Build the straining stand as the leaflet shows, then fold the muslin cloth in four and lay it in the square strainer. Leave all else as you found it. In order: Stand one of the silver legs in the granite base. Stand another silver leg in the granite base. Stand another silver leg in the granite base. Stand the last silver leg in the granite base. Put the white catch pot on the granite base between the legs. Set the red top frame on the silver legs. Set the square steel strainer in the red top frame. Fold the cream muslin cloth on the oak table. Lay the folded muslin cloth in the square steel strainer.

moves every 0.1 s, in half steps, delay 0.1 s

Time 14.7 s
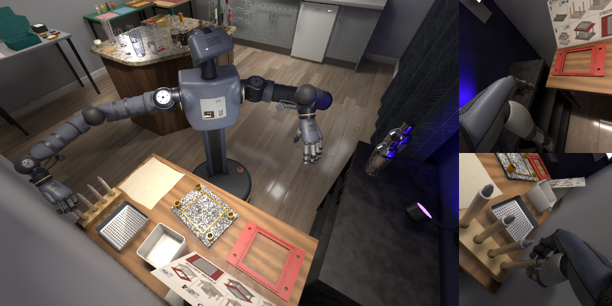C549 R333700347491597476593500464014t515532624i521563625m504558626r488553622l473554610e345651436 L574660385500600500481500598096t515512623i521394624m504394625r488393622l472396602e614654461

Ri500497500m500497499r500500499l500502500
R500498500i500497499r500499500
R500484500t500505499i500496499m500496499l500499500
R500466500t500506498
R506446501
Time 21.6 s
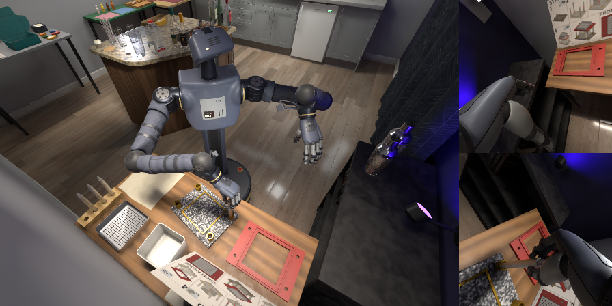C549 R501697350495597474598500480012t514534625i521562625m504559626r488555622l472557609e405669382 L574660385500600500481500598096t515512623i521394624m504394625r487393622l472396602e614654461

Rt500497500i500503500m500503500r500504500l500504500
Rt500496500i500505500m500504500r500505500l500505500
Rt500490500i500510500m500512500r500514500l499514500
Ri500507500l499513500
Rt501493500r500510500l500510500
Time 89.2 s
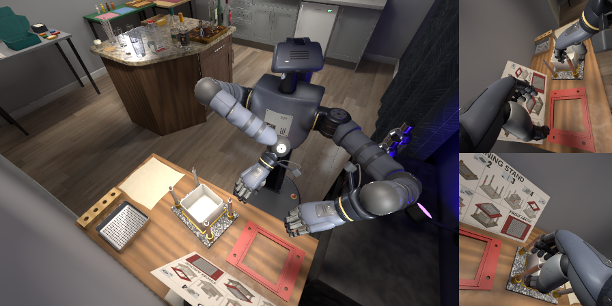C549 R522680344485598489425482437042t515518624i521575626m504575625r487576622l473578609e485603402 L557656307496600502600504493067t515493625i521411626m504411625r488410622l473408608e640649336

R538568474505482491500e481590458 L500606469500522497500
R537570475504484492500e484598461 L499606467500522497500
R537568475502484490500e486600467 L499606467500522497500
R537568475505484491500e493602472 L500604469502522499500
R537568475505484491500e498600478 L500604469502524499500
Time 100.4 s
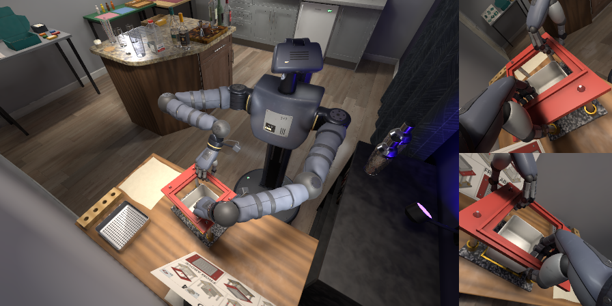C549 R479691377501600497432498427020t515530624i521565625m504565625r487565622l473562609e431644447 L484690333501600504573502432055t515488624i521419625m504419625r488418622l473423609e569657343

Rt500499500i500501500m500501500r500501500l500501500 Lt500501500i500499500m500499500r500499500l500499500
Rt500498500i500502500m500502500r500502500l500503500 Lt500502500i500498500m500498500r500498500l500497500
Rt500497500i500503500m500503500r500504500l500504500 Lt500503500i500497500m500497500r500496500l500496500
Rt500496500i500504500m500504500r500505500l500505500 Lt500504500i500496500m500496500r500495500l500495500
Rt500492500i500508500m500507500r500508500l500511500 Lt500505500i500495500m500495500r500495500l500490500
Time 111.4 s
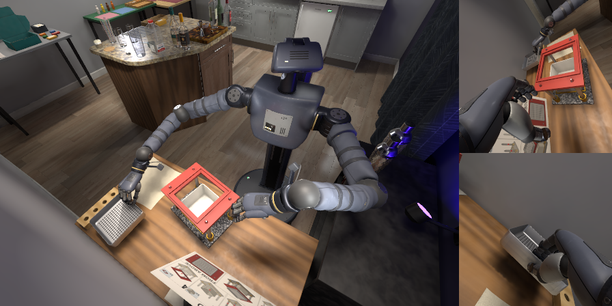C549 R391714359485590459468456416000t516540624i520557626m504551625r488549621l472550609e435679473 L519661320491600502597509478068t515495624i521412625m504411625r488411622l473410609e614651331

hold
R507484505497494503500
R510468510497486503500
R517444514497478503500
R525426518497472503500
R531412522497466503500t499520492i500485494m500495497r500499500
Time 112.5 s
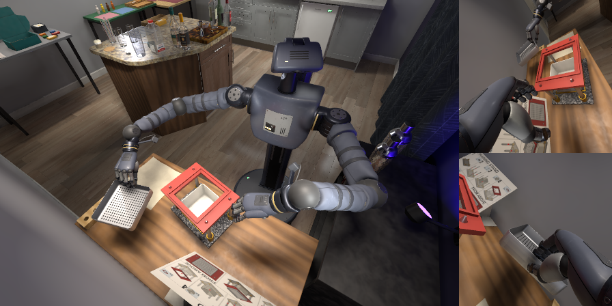C549 R401685366501589454507454411000t516539624i519556626m504551625r488549621l472550609e433670477 L519661320491600502597509478068t515495624i521412625m504411625r488411622l473410609e614651331

R544432513497460500500
R556452511496460501500
R567476512496462501500
R574490512497462500500
R579498511497462500500e501504494
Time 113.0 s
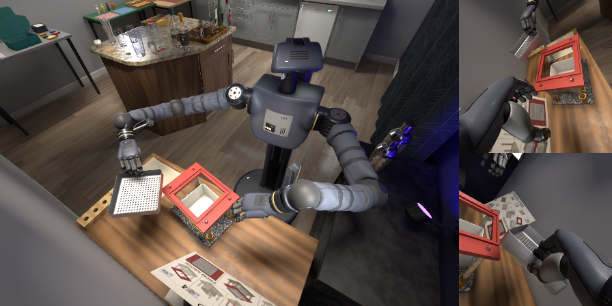C549 R414670369515588455538453420000t516540624i519556625m504551625r488549621l472550609e432668471 L519661320491600502597509478068t515495624i521412625m504411625r488411622l473410609e614651331

R582500508497462500500
R583500507496462498500
R582500505496462498500
R583498504497462500500
R582500503497464500500
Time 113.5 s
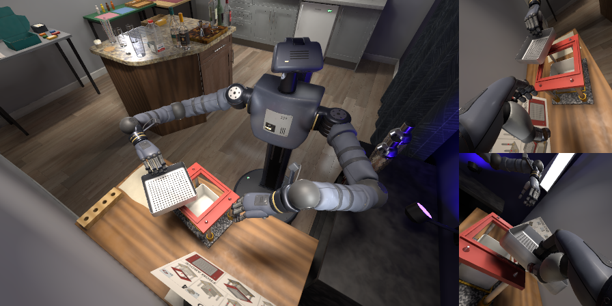C549 R436670371530587462563452439000t516539624i519556625m504551625r488549621l472550609e432671468 L519661320491600502597509478068t515495624i521412625m504411625r488411622l473410609e614651331

R575506500496466498500
R561514496496468498500i501486495
R536524494499474498500l500499500
R512532493499478498500
R501534494t498521491i499488495l500499500
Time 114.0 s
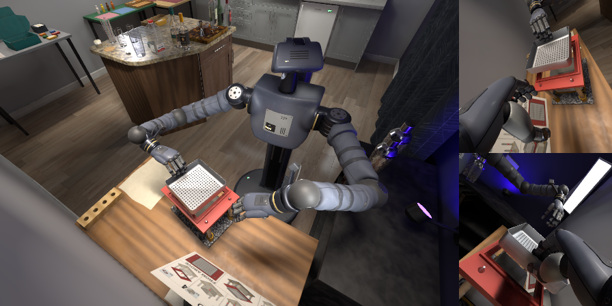C549 R454673371540587471578451461000t516539624i522555626m504551625r488549622l472551609e434676459 L520661320491600502597509478068t515495624i521412625m504411625r488411622l473410609e614651331

R499528498499496498500e503508500
R500516503e501504507
R500504503499500498500e499500506
hold
hold
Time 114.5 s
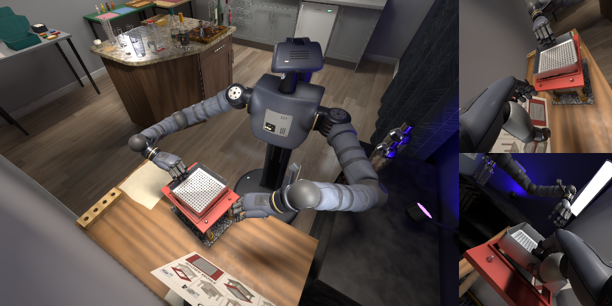C549 R454679371542587473580451466000t516539624i522555626m504551625r487549622l472551610e435678458 L519660320491600502597509478068t515495624i521412625m504411625r488411622l473410609e614651331

R500498500500506497500
R498498501502510499500l502498499 L501498502
R497496503502510499500
R497496503502508499500
R498496501500506500500
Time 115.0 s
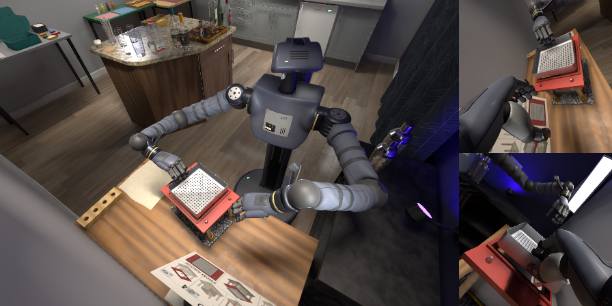C549 R453679371541587472578451461000t516539624i522555626m504551625r487549622l473551610e435677460 L520660320491600502597509478068t515495624i521412625m504411625r488411622l473410609e614651331

hold
hold
hold
R501502502497498497500
R501506502
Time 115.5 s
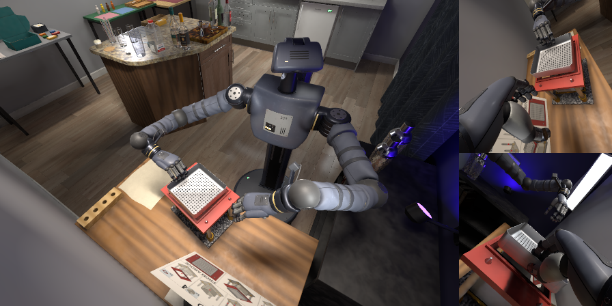C549 R453679371539587472577452458000t516539624i522555626m504551625r487549622l473551610e434677461 L520660320491600502597509478068t515495624i521412625m504411625r488411622l473410609e614651331

R500508500
R500506500
R506504501
R508500501
R508498501499500498500
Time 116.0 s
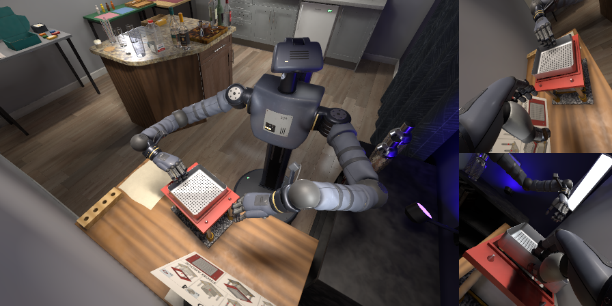C549 R453681371540587472577451459000t516539624i522555626m504551625r487549622l473551610e435678461 L520660320491600502597509478068t515495624i521412625m504411625r488411622l473410609e614651331

R507500502499500496500
R504504502
R500508500499500493500
R497510500498500491500
R496512501498500491500
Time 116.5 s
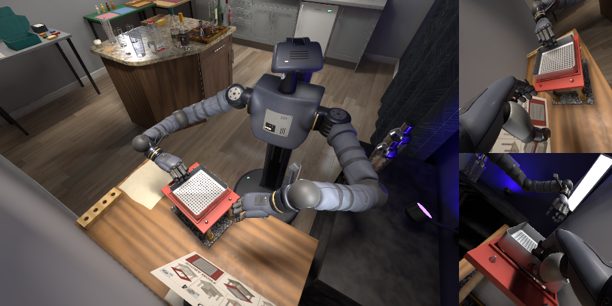C549 R455682371543586472576449459000t516539624i522555626m504551625r487549622l473551610e435679462 L520660320491600502597509478068t515495624i521412625m504411625r488411622l473410609e614651331

R496506501
hold
hold
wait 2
R500500500500500500500t498510497i499494498m500497499r500499500l500499500
Rt500499500i500499500m500499500r500499500l500500501
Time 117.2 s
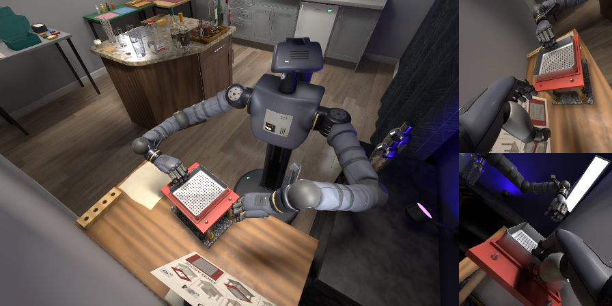C549 R454684371546584471574446459000t516539624i522555626m504551625r487549622l473551610e436680462 L520660320491600502597509478068t515495624i521412625m504411625r488411622l473410609e614651331

Rt500498500i500501500m500502500r500502500l500501500
Rt500498500i500502500m500503500r500504500l500502499
Rt500497500i500503500m500504500r500505500l501501499
Rt499492500i500508500m500511500r501508500l500515500
Rt499491500r500512500l500512500
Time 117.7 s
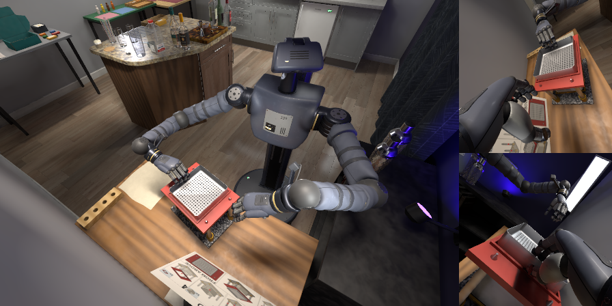C549 R454684371545584472574446459005t517536624i522558626m504554626r487553622l473553609e436680462 L520660320491600502597509478068t515495624i521412625m504411625r488411622l473410609e614651331

Rt499493500i499504500l500508499
Rm500503500l500504499
R500502500t499495501
R500494500t499495501
R500478500t498494501i500500499
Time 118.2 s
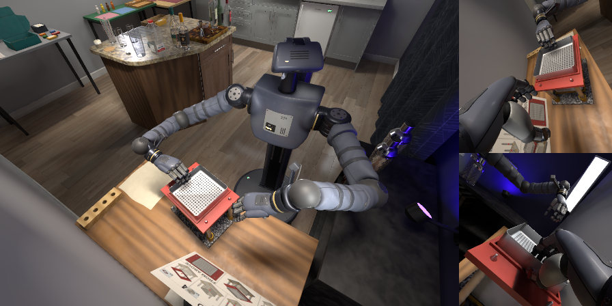C549 R454684371546584471574446459018t516531624i521564626m504564625r487565622l473566609e436680462 L520660320491600502597509478068t515495624i521412625m504411625r488411622l473410609e614651331

R500458500t499497501
R500442500t500502500
R501442502
R501456502
R500476500
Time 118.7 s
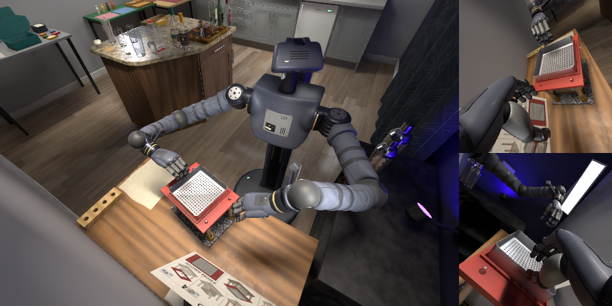C549 R454673371545584471574446459022t515528625i521564625m504564625r487565622l472567609e434677459 L520660320491600502597509478068t515495624i521412625m504411625r488411622l473410609e614651331

R500490500
hold
hold
hold
R500490500
R500480500e496488495
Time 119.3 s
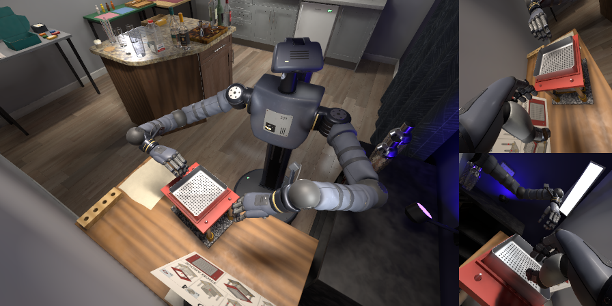C549 R454670371546584471574446459021t515529625i521564625m504564625r487565622l472567609e434676458 L520660320491600502597509478068t515495624i521412625m504411625r488411622l473410609e614651331

R500468500e494480492
R500462500
R500468500
R500480500
R500492500
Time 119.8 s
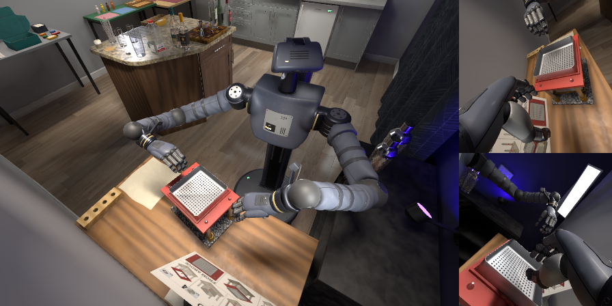C549 R454662371545584471574446459021t515529625i521564625m504564625r487565622l472567609e433672456 L520660320491600502597509478068t515495624i521412625m504411625r488411622l473410609e614651331

hold
hold
B501500497
B504500490
B508500480
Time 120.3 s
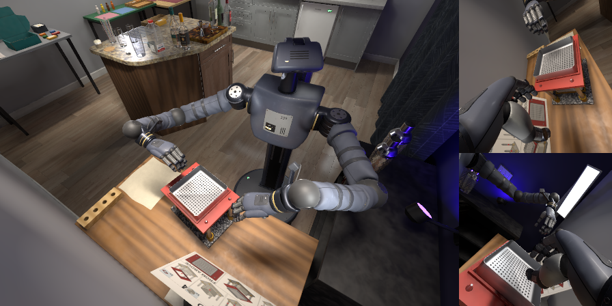C549 R454661371545584471574446459021t515529625i521564625m504564625r487565622l472567609e433672456 L519660320491600502597509478068t515495624i521412625m504411625r488411622l473410609e613651331

R497500500 B512500469
L494502499 B516499459
B520499449
R497500503 B523499442
L498500501 B525498436
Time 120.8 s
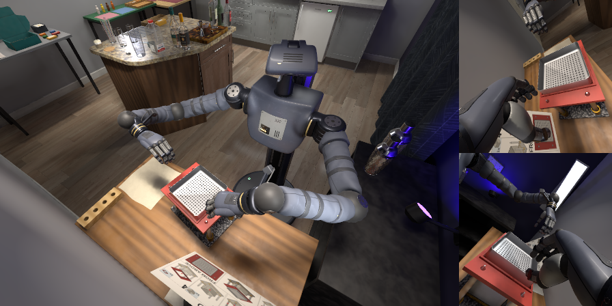C549 R436661384540584464566446448021t515529625i521564625m504564625r487565622l472567609e430672471 L492660322492600503592509462068t515495624i521412625m504411625r488411622l473410609e587651317

L498500501 B528498429
B530498425
R498502501 B531498422
B532497419
B532497418
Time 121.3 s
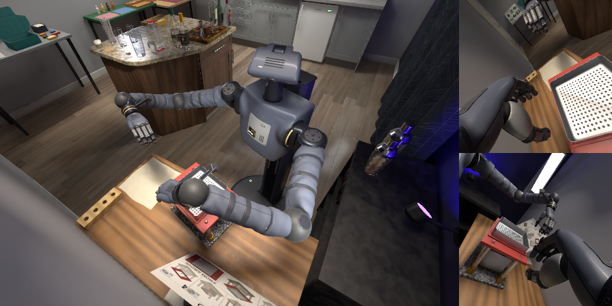C549 R415661407530584455551446433021t515529625i521564625m504564625r487565622l472567609e430672491 L454661334493600505580509440068t515495624i521412625m504411625r488411622l473410609e549651306

B532497421
B531498424
B529498428
B527498431
B524498437
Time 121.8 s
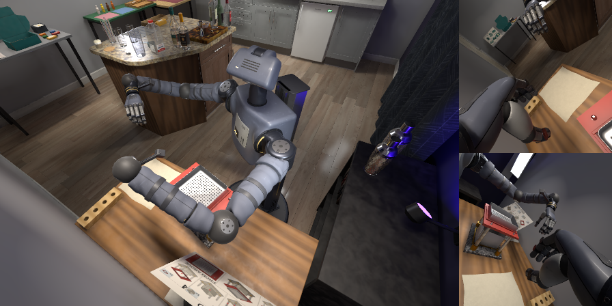C549 R398661440516584449529446421021t515529625i521564625m504564625r487565622l472567609e437672517 L414661359495600507559509420068t515495624i521412625m504411625r488411622l473410609e497651305

B522498445
B518499454
B515499464
R502498496 B510499474
L503498497 B506499483
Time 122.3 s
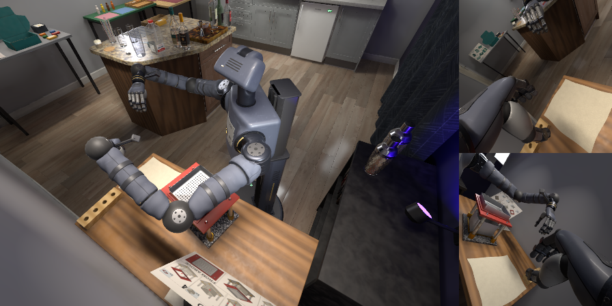C549 R393662463507584446515446417021t515529625i521564625m504564625r487565622l472567609e446672532 L394661380496600508544509411068t515495624i521412625m504411625r488411622l473410609e464651313

R502498496 L505498496
R503498497 L505498496
hold
hold
hold
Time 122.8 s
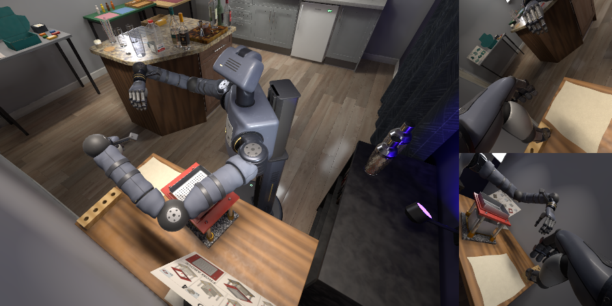C549 R393661464505584447514446417021t515529625i521564625m504564625r487565622l472567609e447672534 L393660382496600508543509410068t515495624i521412625m504411625r488411622l473410609e459651314

R499504498t500495500i500505500m500505500r500506500l500505500 L504500502500496500500t500495500i500505500m500505500r500505500l500504500 B500500500
R496506493502502499500t500487500i500514500m500514500r500510500l500514500 L511500504500492500500l500504500
R497510487504506499500t500482500i500518500m500515500r500516500l500516501 L521500506500484500500t500498500i500501500m500501500l500503500
R496514483506508498500m500514500r500514500 L529500510500476500500t500490500i500505500m500502500l499499499
R494520479506508498500l500505500 L536498512499468498500t500496500i500502500l499497498
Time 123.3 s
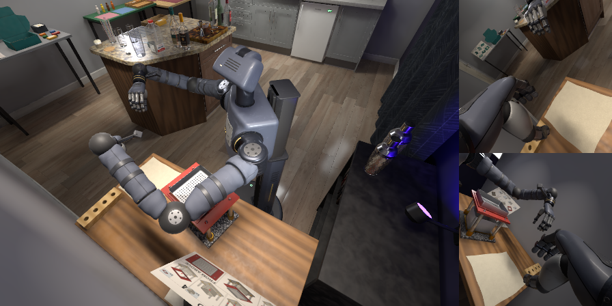C549 R392663463505585448511448415049t515515625i521580625m504578626r487578622l472582610e447672533 L396660383495600507550509414061t515491624i521415625m504415625r488416622l474418611e461651312

R490522475507510499500l500502499 L537498514499462498500t500490500i500506500m500504500l499496498
R487528472509512498500 L534500513500462497500t500504500i500499500m500501500
R488532466510512497500 L530502512502464499500i500498500
R486534465510514497500l500501500 L522506508500464497500m500499500
R484532464510514497500 L515512506500462497500
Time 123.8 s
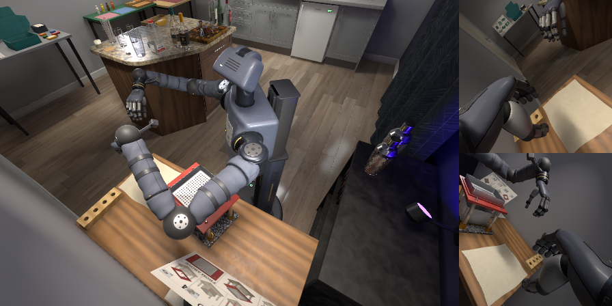C549 R388671454502589455500455411059t515510624i521583625m504584625r487584622l472586609e446674531 L405661386495600505578507438056t515488624i521417625m504417625r488416622l473417611e466648307

R485534466510514497500 L511522504502462499500
R485534463510516497500 L510532502502462499500
R485534463510516497500 L510542502502462499500
R485532463512514498500 L510548502502464499500e497506505
R486534465513514497500 L507546502502466499500e495506507
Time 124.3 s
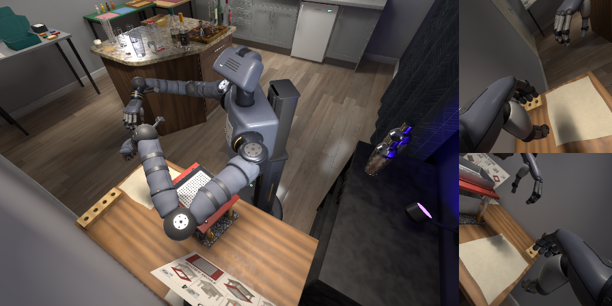C549 R384680446500593463487464408059t515510624i521583625m504584625r487584622l472586609e444675529 L408669387494600505593507465057t515489624i521417625m504417625r488416622l473417611e466649307

R486534465512514495500 L504540502500466497500
R486534465510514497500 L505540503500464497500
R484534464510516497500 L505542503502462499500
R485534463510514497500 L505542503502460499500
R485534463510514497500 L504540502500460497500
